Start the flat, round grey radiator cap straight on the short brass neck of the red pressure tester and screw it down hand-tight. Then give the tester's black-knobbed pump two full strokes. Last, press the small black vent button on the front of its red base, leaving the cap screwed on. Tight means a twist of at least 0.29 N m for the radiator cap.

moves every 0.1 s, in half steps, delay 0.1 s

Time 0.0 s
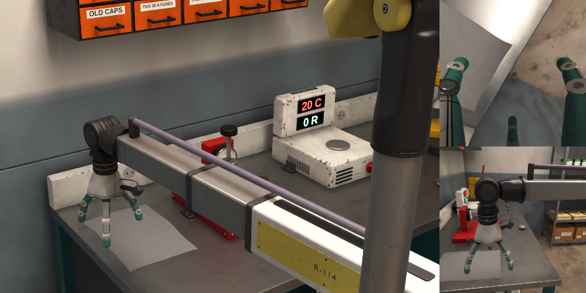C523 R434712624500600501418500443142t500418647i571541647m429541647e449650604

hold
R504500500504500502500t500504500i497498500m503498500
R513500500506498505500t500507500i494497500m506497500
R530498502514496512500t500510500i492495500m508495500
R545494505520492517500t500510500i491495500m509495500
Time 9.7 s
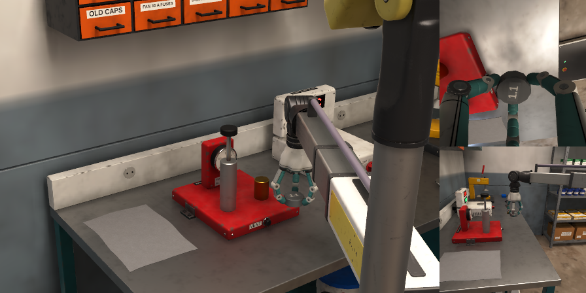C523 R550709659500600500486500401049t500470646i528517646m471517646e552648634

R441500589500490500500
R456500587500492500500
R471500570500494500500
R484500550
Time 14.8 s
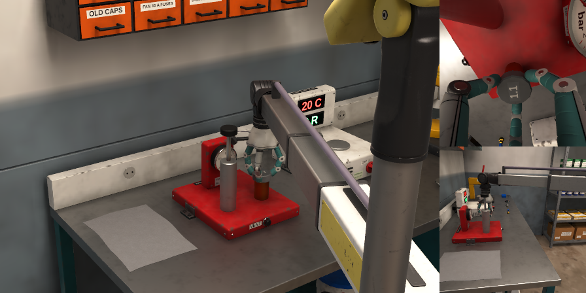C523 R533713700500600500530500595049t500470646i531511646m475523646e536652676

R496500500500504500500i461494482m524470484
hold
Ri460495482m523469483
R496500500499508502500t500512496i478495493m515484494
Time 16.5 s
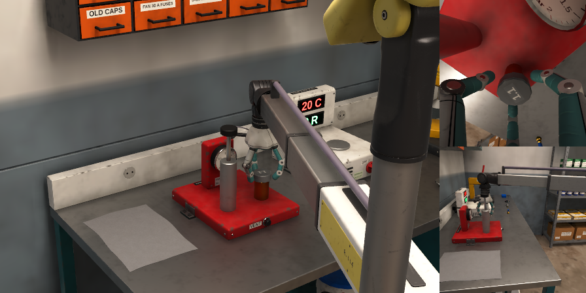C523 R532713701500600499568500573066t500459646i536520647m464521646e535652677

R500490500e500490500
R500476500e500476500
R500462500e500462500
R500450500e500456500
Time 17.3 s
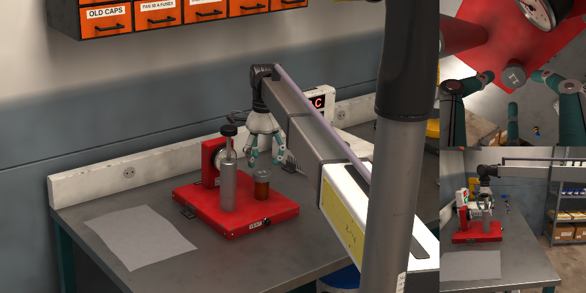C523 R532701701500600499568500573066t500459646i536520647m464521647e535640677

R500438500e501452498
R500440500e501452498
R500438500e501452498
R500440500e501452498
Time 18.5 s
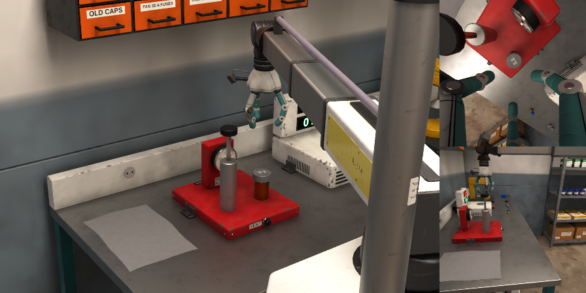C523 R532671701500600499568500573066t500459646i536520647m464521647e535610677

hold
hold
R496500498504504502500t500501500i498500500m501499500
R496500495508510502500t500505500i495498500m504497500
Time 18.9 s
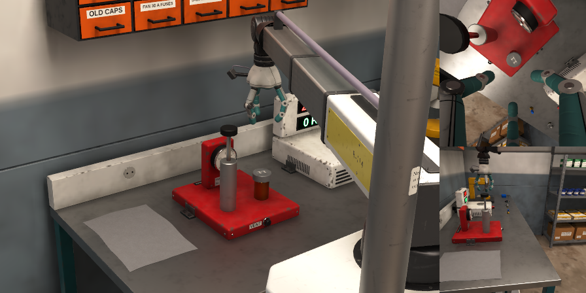C523 R532669701500600500568500573066t500459646i536520647m464521647e535607677

R491498491512518504500
R489498490515524505500t500505500i495497500m504497500
R486496488516530508500t500505500i495497500m504498500
R487496486518532509500t500505500i495497500m504498500
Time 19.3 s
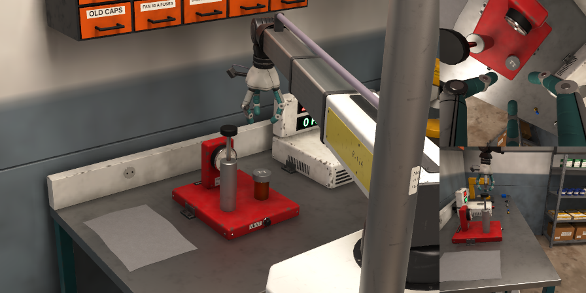C523 R530668700497600509577497563055t500465646i531518647m468518647e535607671

R485494486518534509500t500505500i495497500m504498500
R485494486517534511500t500505500i495497500m504498500
R485492486516534513500t500505500i495497500m504498500
R484492487514534512500t500505500i495497500m504498500
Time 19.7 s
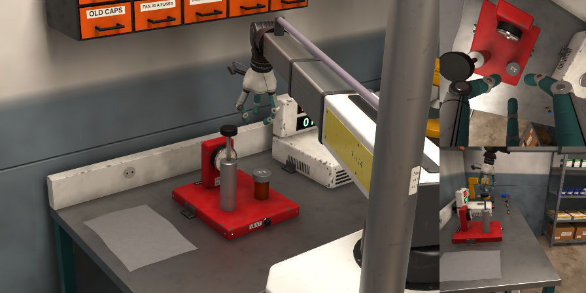C523 R527667697494598521590496543043t500471646i525514647m473516647e534607661

R484492487512534513500t500505500i495497500m504498500
R482492486511534514500t500505500i495497500m504498500
R483492485511534514500t500505500i495497500m504498500
R483492485508534515500t500505500i495497500m504497500
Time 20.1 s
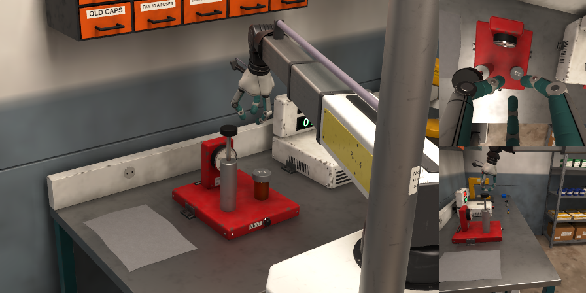C523 R524665695491595531598503520031t500478646i519511647m477513647e533607652

R482492486506534514500t500505500i495497500m504497500
R484494487505536516500t500505500i495497500m504497500
R482494486505536516500t500505500i495497499m504498500
R483494485503534517500t500505500i495497499m504498500
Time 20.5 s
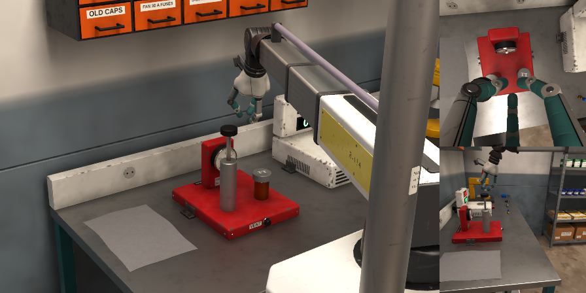C523 R520664692490592538599513496019t500484646i513508647m482510647e531607645

R482496486501534516500t500505500i495497500m505498500
R482496486498536517500t500505500i496498500m504498500
R480498486496536516500t500505500i496498500m505497500
R482498486495534515500t500505500i495497500m505497500
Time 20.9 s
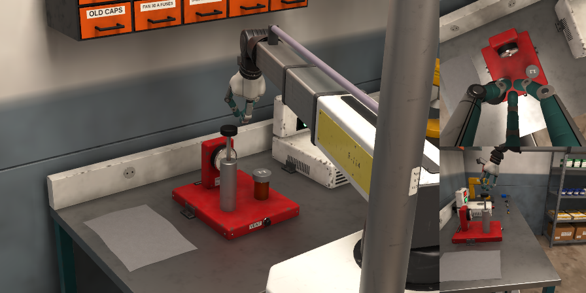C523 R516663689488591541593524472007t500490647i508505647m487508647e529607641

R482500486495534515500t500505500m505497500
R484500487495536515500m505497500
R482500486496536516500m505497500
R481498488497534514500m505497499
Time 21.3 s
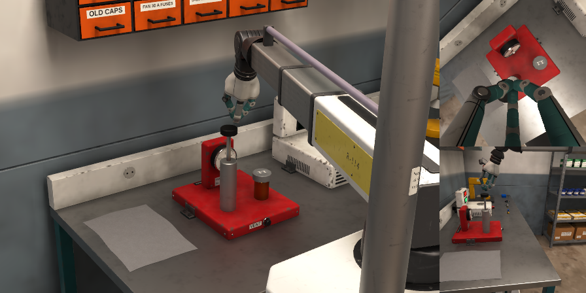C523 R513663687488591541580533450000t500493648i506504648m491505647e526607638

R481500488495532513500t500506497i493495496m505497497
R484500487495530513500
R489500490496524512500
R492500494498518508500t500506497i493495496m505497497
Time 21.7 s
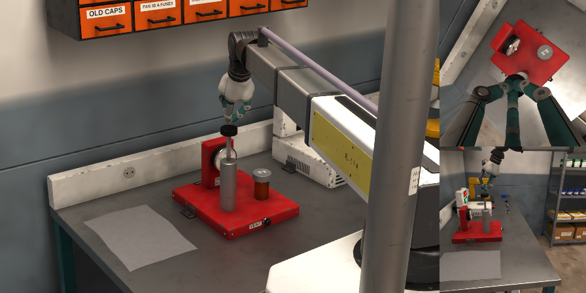C523 R509663684488591541564538433000t500493647i506504648m493504647e523607636

R495500497
hold
Rt500505497i494496496
hold
hold
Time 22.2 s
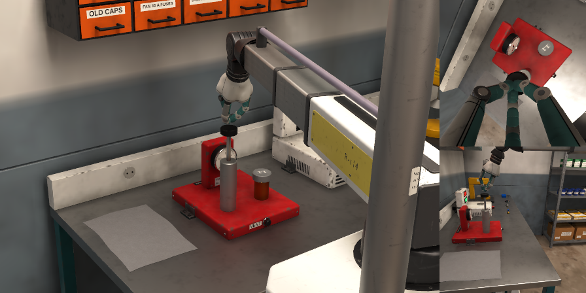C523 R508663684489591541559539429000t500494647i506504648m493504647e522607635

R500504500
R500516500e500516500
R500532500e500532500
R500550500e500542504
R500560500i494497496e498548508
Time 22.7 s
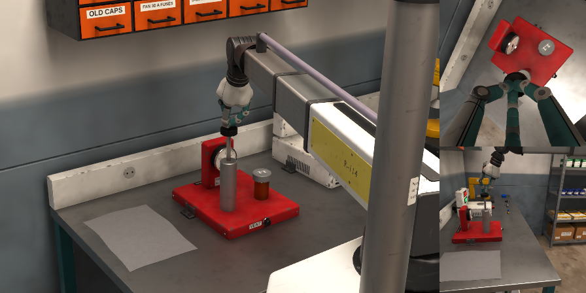C523 R508667684488591541559539429000t500493647i506504648m493504647e522610635

R500562500t500504498i494497497e498548508
R499560502t500505497i494498497e499548506
R499560502t500505497e498548504
R499556502t500505497i494499497e500548500
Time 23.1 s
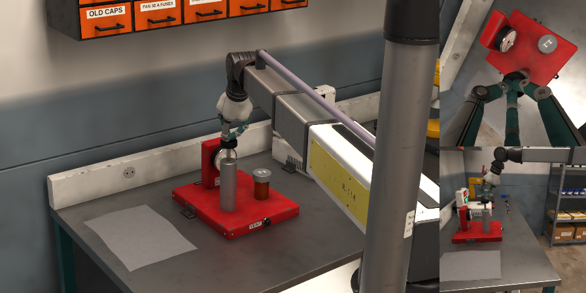C523 R509677683489591540559538429000t500492647i506503647m493503646e521620635

R499544502e502544496
Rm504500498
Rt500506497i495502499
hold
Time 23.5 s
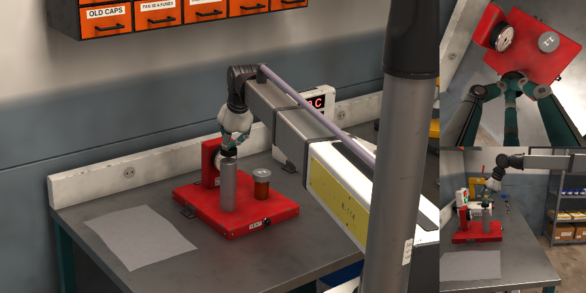C523 R509683683488590542559540430000t500489648i506499645m494499644e522628634

Rt500507497i495504500
Rm503504501
Rt500506497
R496502507i495505500
R496488507e498482508
R496470507i496505500m502504500e499464506
R498452504i496503499e499454502
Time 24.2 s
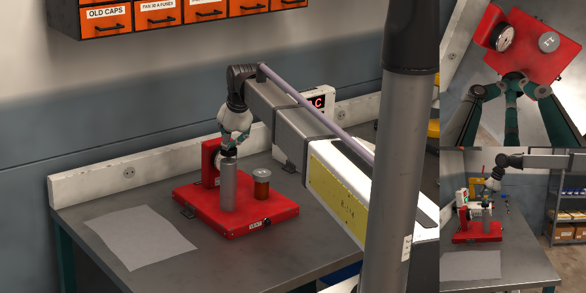C523 R509682683488590542559540430000t500490647i506501645m494501645e522627634

R498442504e501450498
R498442504e502452496
R499444502t500504498m502501500e500452500
R499454502e499452506
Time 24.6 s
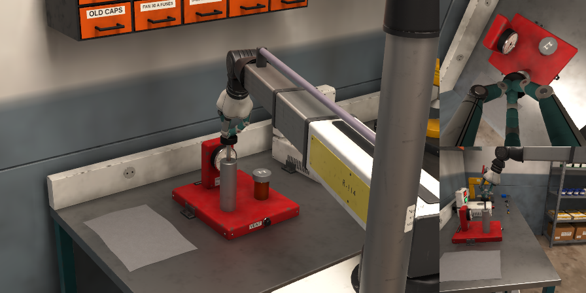C523 R509672683488590543559541430000t500491647i506503645m494503645e522617634

R499472502e498466508
Rt500498500i503504502m496504502
Rt500499500i502503501m499501501
Rt500501500i500502501m501500501
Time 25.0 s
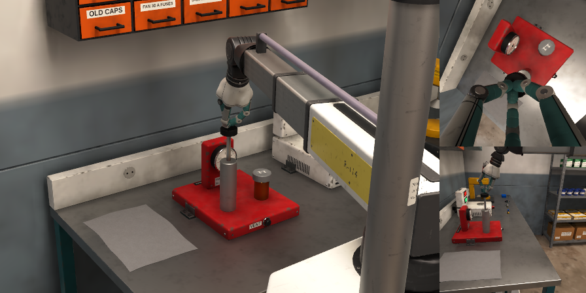C523 R508666684488591541559539429001t500492646i507505646m492504646e522611635

Rt500501500i499499500
Rt500502500i498498500m503498500
R501502498t500503497i494496495m507496495
R501512498t500513491i482489486m519489486e500512500
R500528500t500520486i474485477m526485477e500528500
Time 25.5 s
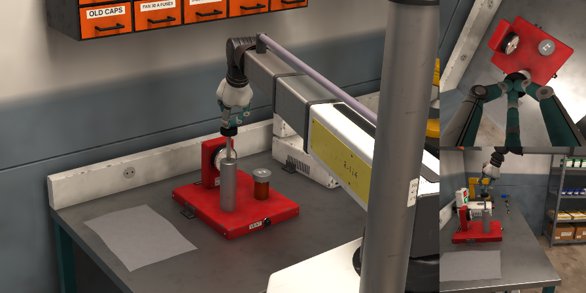C523 R508667684488591541559539429000t500492646i507505647m493504647e522611635

R499546502t500513492i483490487m518490487e500542504
R501558503t500506497i491496495m510496495e498548508
R501564503t500499500i500501500m501501500e498550508
R501562503e498548508
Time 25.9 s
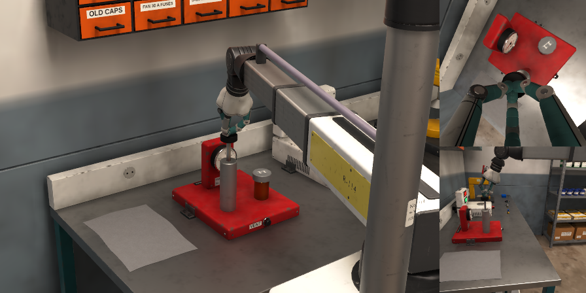C523 R509674683489591541559539429000t500493645i505503645m495502645e522618635

R499554502i500501500e499548502
R499540502t500501499m501502500e500540496
hold
Rm500503501
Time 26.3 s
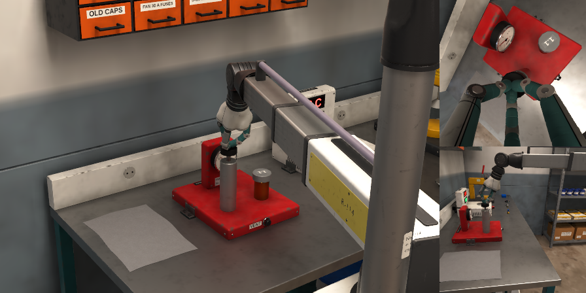C523 R509683683489590541559539430000t500490645i507501644m495501643e522628634

hold
Rm500505502
Ri500503502
hold
Rt500502499
hold
R497500505m499505502
R497486505e499480506
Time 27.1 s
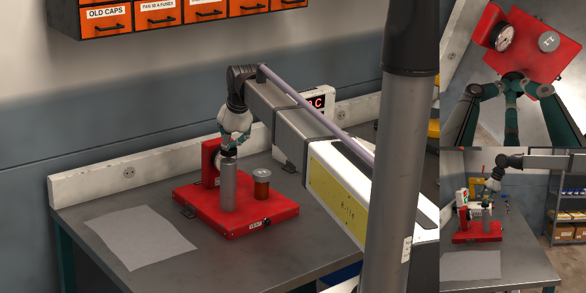C523 R509683683488590542559540430000t500488646i507500643m495500643e522628634

R497466505i501503501e498464504
R497450505e500452500
R497442505e501450498
R498442504e502452496
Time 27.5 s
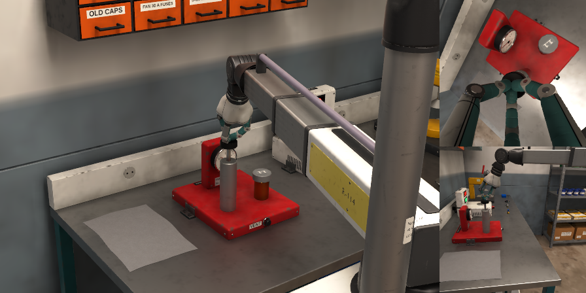C523 R509676683488590542559540430000t500489645i508502643m495501643e522622634

R500444504e501452498
R501452503m499502501e499452506
R499466502e498462508
Rt500511494i487494492m512494492
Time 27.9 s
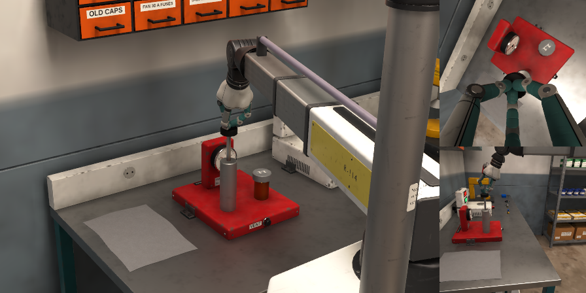C523 R509666684488590541559540430002t500490645i508503644m493503644e522612634

Rt500520488i477487482m523487482
Rt500520487i476487480m524487480
Rt500513492i484491488m516491488
Rt500506497i492496495m508495495
Rt500499500i500500501m500499500
Rt500498501i502501501m498500501
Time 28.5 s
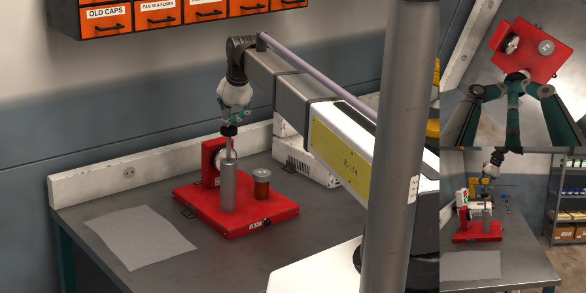C523 R508666684488591541559539429000t500493644i506502643m495503643e522610635

hold
hold
Rt500504498i494497497m505497497
Rt500514492i482490488m516490488
Rt500520487i475486480m523486480
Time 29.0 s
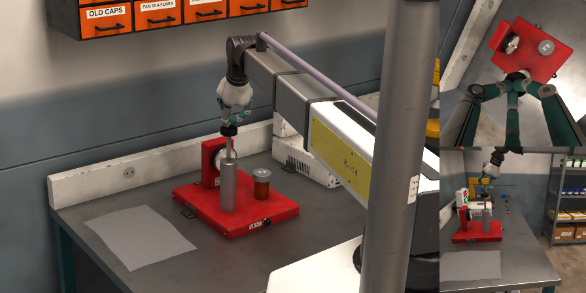C523 R508666684488590541559539429000t500491645i507503644m494503644e522610635

Rt500513492i483491488m515490488
Rt500506496i491496495m507495495
Rt500499500i499501500m499500500
R505500498500498500500t500498500i501502501m497500501
R512500495501492498500t500499500m498500501
R522498487502484496500
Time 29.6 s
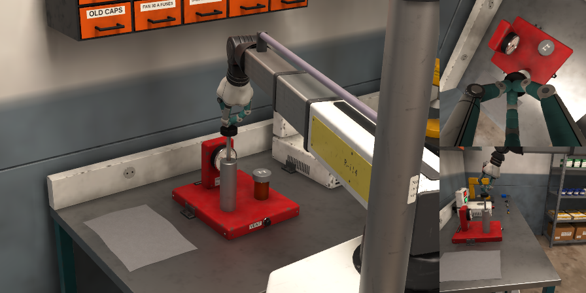C523 R509666683488591541560539430001t500490644i507503644m492503644e522610634

R531498480504476493500t500511495i487493492m513493492
R540498475505470491500t500520489i477487482m524487482
R543498473505466491500t500522486i474485478m526486478
R545498474505464491500t500515491i482489486m519490486
